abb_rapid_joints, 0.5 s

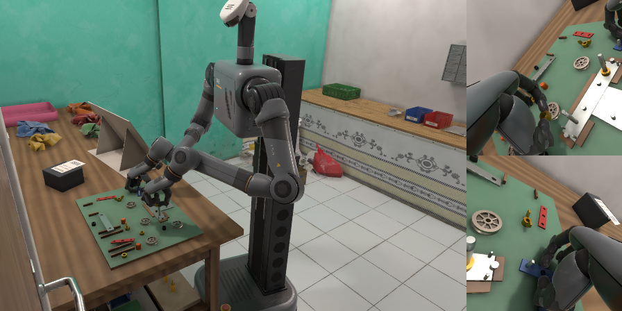R joints 5 31 -52 111 -13 -78 77, 459 -114 789, 0 0 -100, 96 -27 0, 5, tips 17 29 107, 25 58 109, 6 44 67, -13 42 60. L joints -5 40 -42 131 -1 -68 45, 423 125 852, 2 -1 -100, -98 20 -2, 3, tips 17 -32 107, 25 -58 109, 6 -45 63, -13 -42 57. Torso joints 696. Base. Camera 569 1180 1511, -35 -85 -40, -93 37 3
T_ROB_R: MoveAbsJ [5.2,31.4,-52.4,111.3,-13.1,-78.4,76.5], vmax, fine, tool0;
T_ROB_R: g_MoveTo 5.0;
T_ROB_R: Set_thumb [17.2,29.4,107.3];
T_ROB_R: Set_index [25.0,58.1,108.7];
T_ROB_R: Set_middle [5.6,43.8,67.2];
T_ROB_R: Set_ring [-13.4,41.6,60.1];
T_ROB_L: MoveAbsJ [-5.3,40.1,-42.4,130.6,-1.2,-68.5,44.9], vmax, fine, tool0;
T_ROB_L: g_MoveTo 2.7;
T_ROB_L: Set_thumb [17.0,-32.2,107.1];
T_ROB_L: Set_index [24.9,-57.8,109.0];
T_ROB_L: Set_middle [5.6,-45.0,62.9];
T_ROB_L: Set_ring [-13.5,-41.9,56.9];
Set_torso [696.5];
Set_base [0.0,0.0,0.0];

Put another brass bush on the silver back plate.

T_ROB_R: MoveAbsJ [5.2,31.4,-52.4,111.1,-13.1,-78.3,76.6], vmax, fine, tool0;
T_ROB_R: g_MoveTo 0.0;
T_ROB_R: Set_thumb [17.9,32.0,106.2];
T_ROB_R: Set_index [24.9,53.8,106.6];
T_ROB_R: Set_middle [5.6,43.8,67.1];
T_ROB_R: Set_ring [-13.3,41.7,60.1];
T_ROB_L: MoveAbsJ [-5.2,34.5,-46.7,129.6,-9.4,-73.8,50.4], vmax, fine, tool0;
T_ROB_L: g_MoveTo 0.0;
T_ROB_L: Set_thumb [17.8,-37.2,105.5];
T_ROB_L: Set_index [24.9,-52.9,106.2];
T_ROB_L: Set_middle [5.6,-45.1,63.0];
T_ROB_L: Set_ring [-13.3,-41.1,57.6];
